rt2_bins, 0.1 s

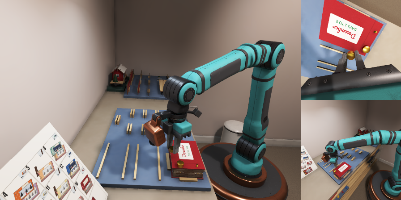R 407 -588 108, 0 0 -100, 87 49 0, 24. Base. Camera 969 -741 532, -92 10 -38, 9 99 5

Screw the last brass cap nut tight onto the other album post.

0 131 133 128 128 128 142 213 128 128 128
